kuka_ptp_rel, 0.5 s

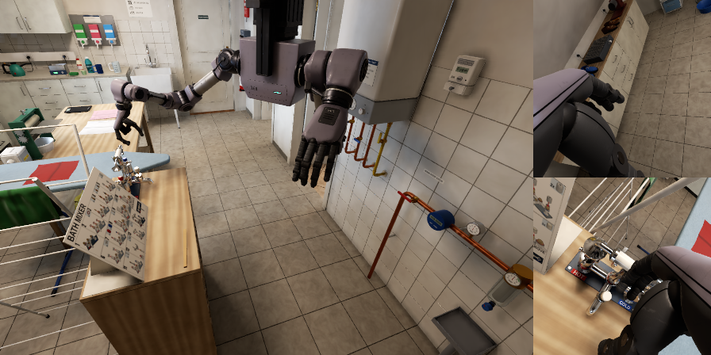R joints 17 48 102 45 -106 48, 454 -499 298, -31 32 -89, 70 -56 -44, 60, tips 15 9 124, 24 84 126, 5 84 125, -11 40 66, -27 38 60. L joints 57 26 95 27 -115 3, 592 425 530, 0 0 -100, -100 0 0, 96, tips 15 12 123, 26 -105 124, 5 -106 125, -16 -106 122, -40 -102 103. Torso joints 765. Base. Camera 1070 583 831, -72 -41 -57, -51 86 3

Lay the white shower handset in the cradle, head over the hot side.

R: PTP_REL {A1 -0.28, A2 0.25, A3 0.55, A4 0.34, A5 -0.07, A6 0.47}
R: GRIP(59.9)
